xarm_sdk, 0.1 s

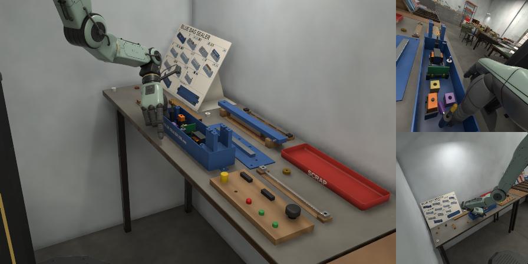R 455 33 26, 14 -24 -96, -65 -75 9, 82, tips 19 -14 147, 19 123 149, 8 52 89, -14 48 80. Base. Camera -225 -1154 671, 51 74 -43, 83 -56 2
arm.set_servo_cartesian([454.8, 33.0, 26.1, 174.5, -14.8, -39.6])
arm.set_gripper_position(605)
arm.move_thumb(19.4, -13.5, 147.1)
arm.move_index(19.3, 122.9, 149.1)
arm.move_middle(7.8, 52.3, 89.3)
arm.move_ring(-13.6, 48.5, 79.7)
base.move(0.0, 0.0, 0.0)

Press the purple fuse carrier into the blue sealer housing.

arm.set_servo_cartesian([455.2, 31.2, 24.7, 175.6, -15.7, -39.8])
arm.set_gripper_position(603)
arm.move_thumb(19.5, -12.9, 147.6)
arm.move_index(19.3, 125.2, 148.1)
arm.move_middle(7.8, 52.2, 88.5)
arm.move_ring(-13.6, 48.8, 79.2)
